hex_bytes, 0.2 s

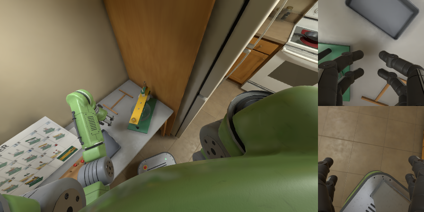R 314 1095 -168, 37 88 -29, -49 -8 -87, 126, tips 18 -74 147, 18 74 147, -18 74 147, -18 -74 147. L -334 638 252, 3 100 0, -99 3 15, 25, tips 19 21 146, 18 -21 147, -18 -21 147, -18 21 146. Base. Head -20 60. Camera 1661, 0 87 50, 100 0 0

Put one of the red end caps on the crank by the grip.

8008008008008008000008008008008008008008008008008008008009899358A27F97FE565CC1800800800800800800800800800800800800800800800800800
